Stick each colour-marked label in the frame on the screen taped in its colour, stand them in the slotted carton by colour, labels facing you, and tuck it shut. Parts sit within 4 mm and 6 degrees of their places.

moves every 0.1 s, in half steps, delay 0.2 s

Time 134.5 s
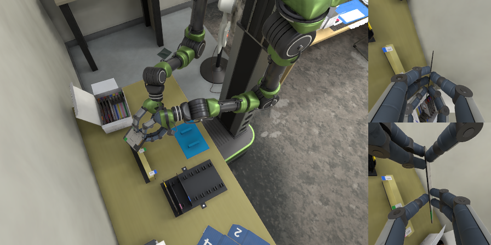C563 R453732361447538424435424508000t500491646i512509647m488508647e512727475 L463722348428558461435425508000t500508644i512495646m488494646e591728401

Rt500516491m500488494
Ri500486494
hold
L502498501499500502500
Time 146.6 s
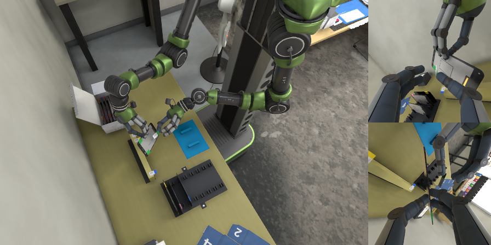C563 R459734356559566453578438510000t500493645i512507647m488507646e490713449 L476738361448493415432563537023t500522645i512482647m488482647e604726395

R528478497477468516500 L501498498504510495500
R527480499476466518500 L500496500506510496500t500499500
R524482500476464518500 L500496500507510494500t500499500
R523486502475462517500 L500498500507510494500
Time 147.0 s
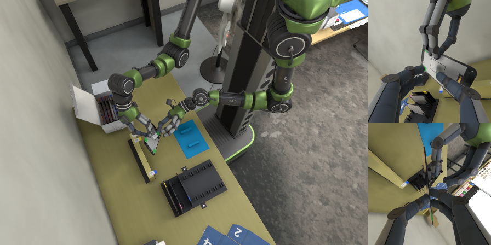C563 R463731355561566456579446530000t500493645i512507647m488507646e491715450 L476738361443496418435564542022t500521646i512482647m488482647e606725396

R521486503475464517500 L500498500506510496500t500499500
R515490505477466516500 L502498501506508496500
R512490503483474514500 L502498501503506497500
R507494503490484508500
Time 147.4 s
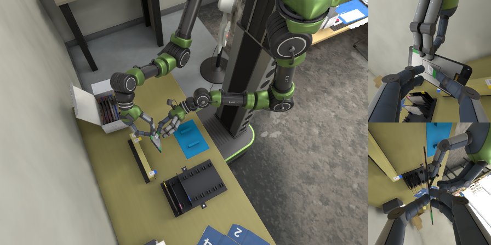C563 R466729356563566460576458550000t500493645i512507647m488507646e492716451 L476738360440501420439564547021t500520646i512482647m488482647e607725396

R505496503494492504500
hold
hold
hold
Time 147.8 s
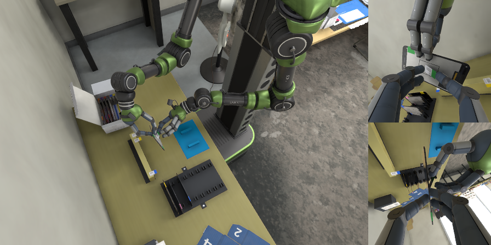C563 R467728356564567462573465559000t500493645i512507647m488507646e493716452 L476738360438502422440564549021t500520646i512482647m488482647e608724397

Lt500500499
hold
R501500503 L501498503
hold
hold
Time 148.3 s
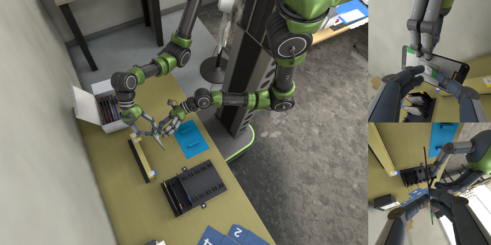C563 R467728356564566461572465559000t500493645i512507647m488507646e493716452 L476738360438502422440564549021t500520645i512482647m488482647e608724397

R502502510500490504500 L501498503503502499500
R503504512498480508500 L501498503503504499500t500500501
R508502512496474514500 L502498501503506497500
R511498510492472516500 L502498501503508497500
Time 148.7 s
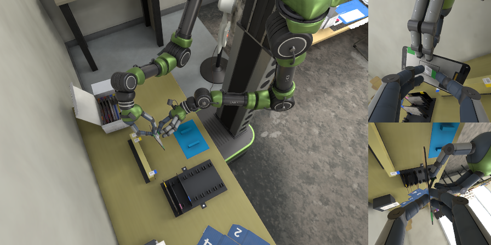C563 R467729357564568464570466562000t500493645i512507647m488507646e493716452 L476737360437503422441563550021t500520645i512482647m488482647e608724397

R514496509489472515500 L500498500503508497500
R514494509487474514500 L500498500503506497500
R512496508489478510500 L502498501503506497500
R508496506490482508500 Lt500501500
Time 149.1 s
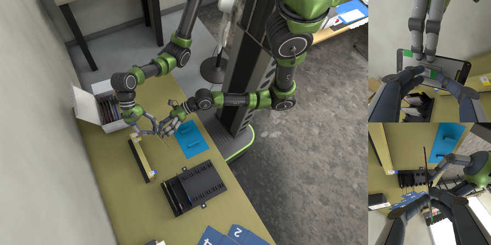C563 R469729358564571471562475574000t500493645i512506647m488507646e493716452 L476737360434506425444563554021t500520646i512482647m488482647e609724398

R506498505493486506500 L502498501503502499500
R505498504 Lt500504500i500497500m500497500
R505496503497496501500 Lt500503500
Lt500501500i500496500
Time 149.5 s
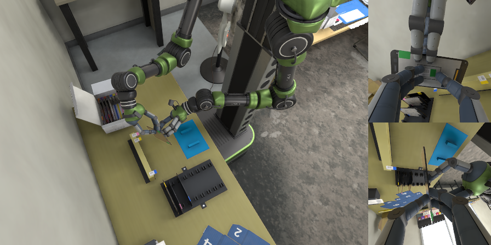C563 R470728359563573473557481580000t500493645i512506647m488507646e493716452 L476737360433507426446563555022t500521646i512482646m488482647e609724399

R504496502
R504496502 Li500497501
Li500497501
Li500497501
hold
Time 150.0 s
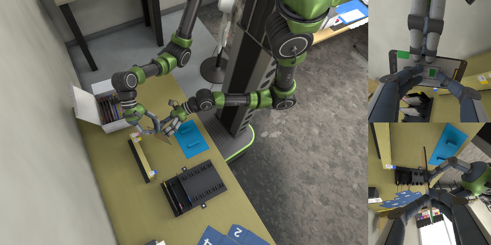C563 R470728359563572472556482581000t500493645i512506647m488507646e493716452 L476737360433508426446563556026t500522646i512479646m488479647e609724399

hold
R504488502500496500500 L500500500501502498500
R507480499497494501500
R507474499497494501500 Li500498501
R504476495t500517491m500482490 L501500503
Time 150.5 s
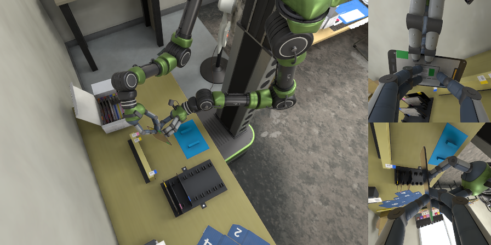C563 R471727358563572473555482582000t500493645i512506647m488507646e493716452 L476737360433508426446563556027t500522646i512478646m488479647e609724399

R493482486 L507498510i500500501
R481490474 L511498514
R481496476 L511498514i500502500
hold
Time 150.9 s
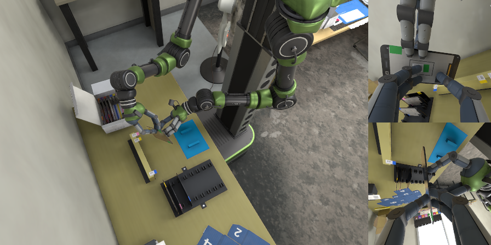C563 R470724356564572474554483583000t500493645i512506647m488507646e491714449 L477737361433508427446563556027t500522646i512477647m488479647e610724399

Li500502499
hold
hold
R482498496 L513496491513492501500t500495500i500504500m500504500
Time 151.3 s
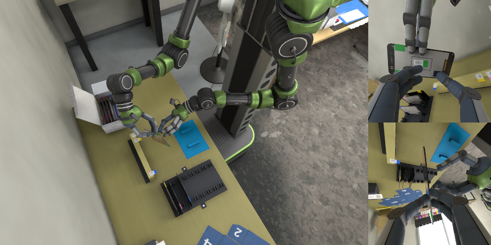C563 R468724354564572474554483583000t500493645i512506647m488507646e490713448 L478737362433509427447563556026t500522646i512479647m488479647e611723398

R464498492501500503500 L524494478524482505500t500494500i500505500m500505500
R449494505505504504500 L530492468535474505500m500505500
R446488526509506509500 L533492462537470506500t500498500i500501500m500501500
R449484549515510511500 L534494461540468505500t500494498i500504499m500505499
R453480564517512515500 L535494459540468505500t500499500i500502500m500502500
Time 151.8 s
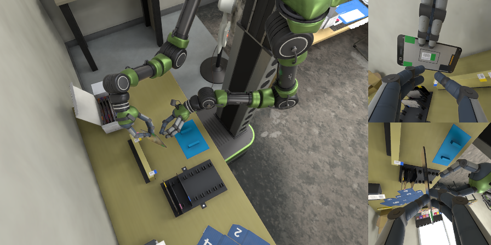C563 R463724354563574474555482582000t500493645i512506647m488507646e487711446 L481737358440517422440554559016t500517646i512483646m488483647e611723400

R458480571519512516500 L533496458540468505500t500495498i500503499m500504499
R459484574521512516500 L533498458541468506500t500502500i500501500m500500501
R457488575523512517500 L531498457541468506500
R457492575523514517500 L530500454540468505500t500502501m500499500
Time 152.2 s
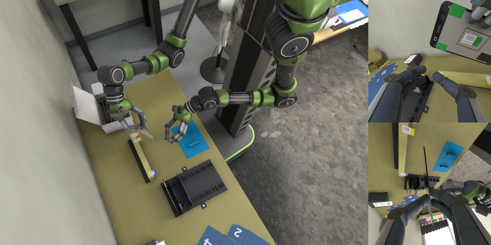C563 R455721363555580478561479576000t500493645i512506647m488507646e485711448 L487737351453534418428539558010t500513645i512486646m488486646e609724402

R457496575523514517500 L528502454540468505500t500501501
R457498575523514517500 L528502454540468505500
R457504575524514520500 L528504454540468505500
R457508573524514520500 L526504453540468505500
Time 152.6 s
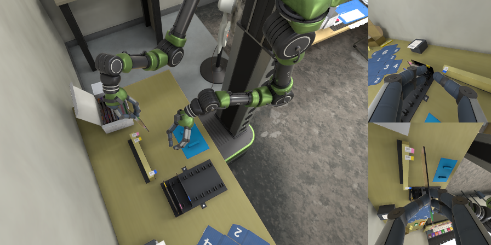C563 R447721375546588484569477569000t500493645i512506647m488507646e484712451 L492737343466551421417524551013t500516645i512486646m488486646e604725405

R457514573524516520500 L525506452541468506500
R458518571525516518500 L525508450541468506500
R459524569525516518500 L524510449540468505500
R460530567526516521500 L524510449540468505500
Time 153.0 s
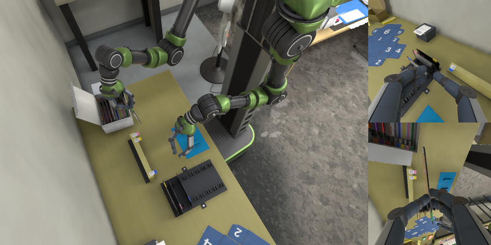C563 R440722386536593491576476561000t500493645i512506647m488507646e485713453 L495739337476566428410513541013t500516646i512486646m488485646e599726405

R461534566526514521500 L522512448540468505500
R462538564526514521500 L523514447540468505500
R462544562524514520500 L521516446540468505500
R464550558524516520500 L519518445540468505500
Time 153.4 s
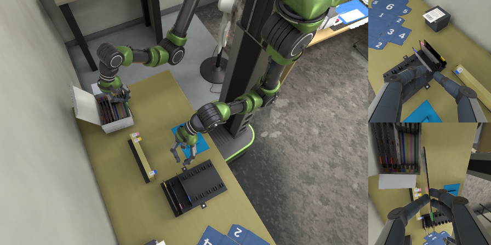C563 R432728398524597503584477549000t500493645i512506647m488507646e487716456 L500742327487582444403501524013t500516646i512486646m488485646e588728402

R466554555524516520500 L519518445540468505500
R467556551523514517500 L519520445541468506500
R473548543519512516500 L517520444541468506500
R480538533515510511500 L515522443540468505500
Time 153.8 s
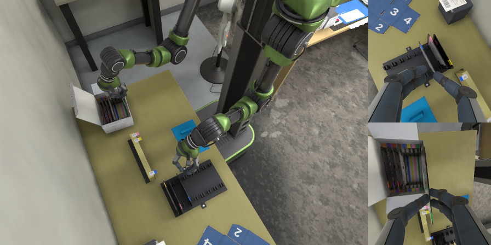C563 R426736408515598515590481538000t500493645i512506647m488507646e490718459 L503745319492592462400494506013t500516646i512486646m488485646e579728395

R488522521509506509500 L515524443540468505500
L516526441540468505500
L514528441540468505500
L514530441540468505500
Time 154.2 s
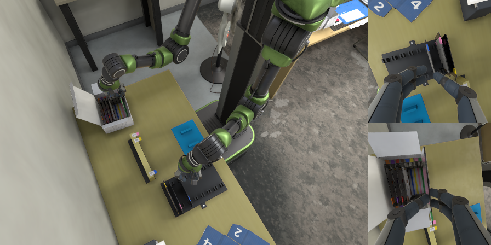C563 R422742413510597522593484532000t500493645i512506647m488507646e491719461 L505749310494598483401492486013t500516646i512486646m488485646e573727385

L512532442540468505500
Rt500517492m500481489 L512530442539470507500
L509528447534472507500
L509524458529478505500
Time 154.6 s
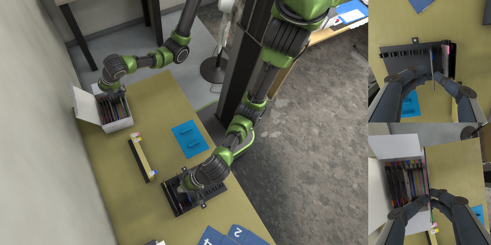C563 R422742413509597522593484532000t500493645i512506647m488507646e491719461 L507755300493600505406495467013t500516646i512486646m488485646e569725374

L506516474519484502500
hold
L502500496
hold
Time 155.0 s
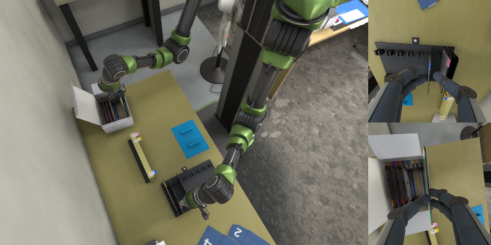C563 R422742413509597522593484532000t500493645i512506647m488506646e491719461 L508758294489597519411499455013t500516646i512486646m488485646e567722367

hold
hold
R502516501 L501508503
R502534501499498502500 L501516503
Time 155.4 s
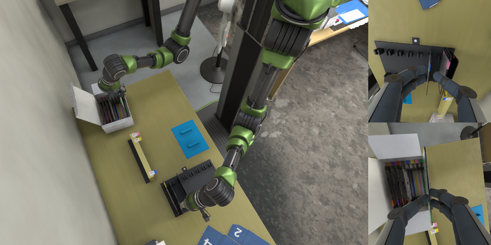C563 R422742413509597522593484532000t500493645i512506647m488506646e491719461 L508759293489597520411499454013t500516646i512486646m488485646e567722367

R504558502498496504500 L501528503
R504574502 L501534503
R503574499498498504500 L501538503
R503564497 L501538503
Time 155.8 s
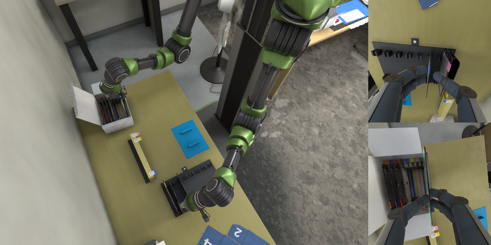C563 R422750413508597522593485533000t500493645i512506647m488506646e494721463 L508762293489597520411499455013t500516646i512486646m488485646e567723368

R503550495497500501500 L501534503
R503542499494500499500 L499528502t500496500i500503500m500503500
R499538511481500493500 L499518502t500495500i500504500m500504500
R495532520471500491500 Lt500495500m500504500
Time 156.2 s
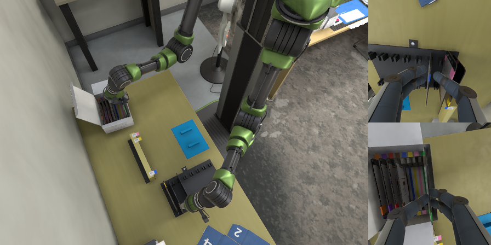C563 R423759412507597521593486534000t500493645i512506647m488506646e496722465 L508768293489597520411499454013t500516646i512486646m488485646e568723368

R493520519473500492500 Lt500495500i500504500m500504500
R496510514483500494500 Lt500495500i500504500m500504500
Lt500495500i500504500m500504500
Lt500499500i500504500m500505500
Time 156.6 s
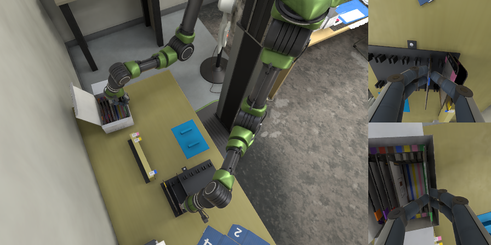C563 R422764414512599508592486536000t500493645i512506647m488506646e497723470 L508770294489597520411499454001t500509646i512491646m488490646e568723368

Lt500495498i500503499m500503499
Lt500487493i500509496m500509496
Rt500509496i500491496m500491495 L502492501t500479488i500514493m500514493
R501496503t500500499i500499500m500499500 L502476501500502500500t500478487i500515492m500516492
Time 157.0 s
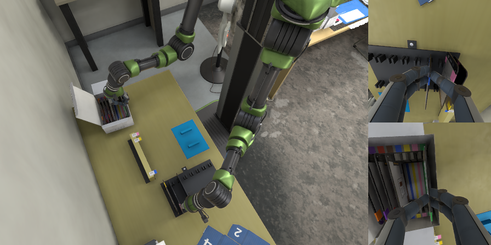C563 R422764414512599507592486536000t500493645i512506647m488506646e497723470 L508770293489597520411499454000t500508646i512492647m488492647e568723368

R501494503t500498500i500501500m500501500 L502452501i500516492m500516492
R502492501t500497500i500503500m500502500 L502426501
R504470500t500498500i500503500m500503500 L501402503t500480489
R509430500499502502500 L499382506497502501500
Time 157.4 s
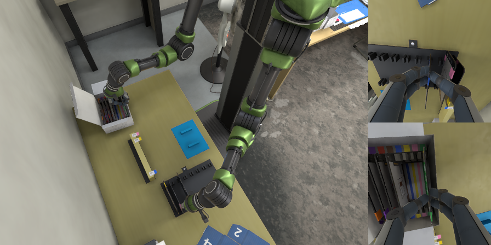C563 R422763414512599507592486536001t500490645i512508647m488508646e497723470 L508764293489597520411499455000t500506645i512493646m488492646e567723368

R526402492493504506500t500494500i500508500m500507500 L493382521494504504500
R552398482487510514500t500494500 L480398544490510508500
R580408471480514519500m500506500 L466422568483516514500
R598422464475518526500 L456444590478522519500
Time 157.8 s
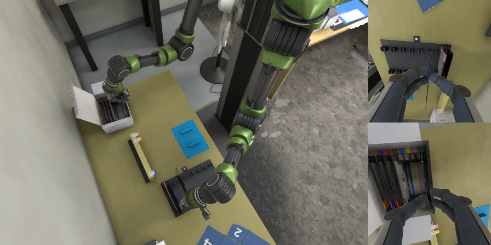C563 R425751412509600503594491534012t500485645i512514647m488513646e498724470 L507746296487598517410496457000t500506645i512493646m488492646e566722367

R606430457471522529500m500502501 L449458604475524521500
R609438451470522530500t500499501 L445466609471526524500
R607442446470522530500t500499500 L442468610471526524500
R601448443469522530500 L442470610471526524500
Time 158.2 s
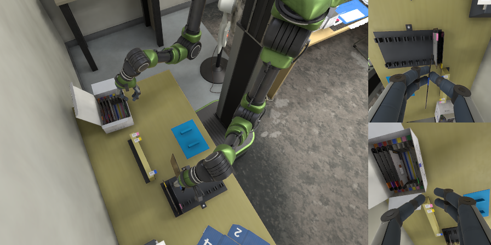C563 R441739405493599489597510523017t500483645i512517647m488517647e509727475 L499738310478597505406481471000t500506645i512493646m488492646e569726378

R598454440469522530500 L443470608471526524500
R596458436469522530500 L443470608471528524500
R592464435469522530500 L443468608471528524500
R587468430469522530500 L445470609471528524500
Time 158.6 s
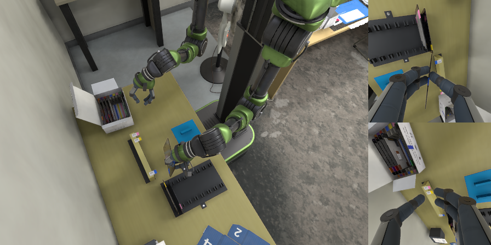C563 R457731395474593475595529508018t500482645i512517647m488517647e517728479 L489733327466594493407465489000t500506645i512493646m488492646e575728390

R582474428470522530500 L445470609471526524500
R579480424470522530500 L443470608473526525500m500517491
R570482429471520529500 L447472599474524523500
R558488441476516524500 L457476584479522521500
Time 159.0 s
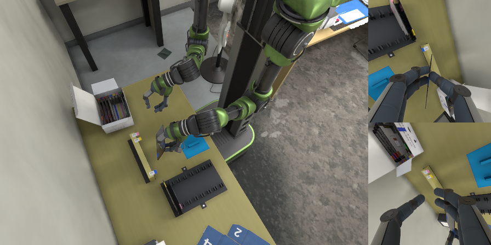C563 R470727383455582465589545490018t500482645i512517647m488517647e519728477 L479728345452587484412453510000t500506645i512493646m488492646e582728398

R540492457481512518500 L470484559484516515500
L484490534
R510498492
hold
